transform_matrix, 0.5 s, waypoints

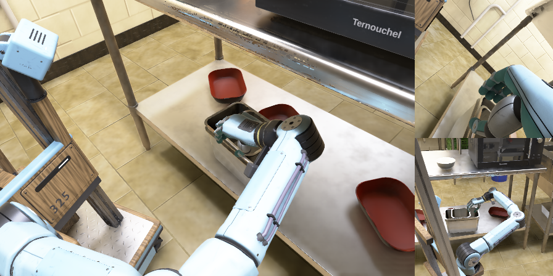R 639 362 286, -36 23 -90, -88 23 41, 40, tips 15 19 124, 21 74 125, 4 74 125, -12 74 121, -27 76 109. Camera 871 -132 866, -36 61 -71, 90 42 -10
matrix: -0.305 -0.883 -0.356 0.639 -0.944 0.232 0.233 0.362 -0.123 0.408 -0.905 0.286; gripper: 0.040; thumb: 0.015 0.019 0.124; index: 0.021 0.074 0.125; middle: 0.004 0.074 0.125; ring: -0.012 0.074 0.121; little: -0.027 0.076 0.109

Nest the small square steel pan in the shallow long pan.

done
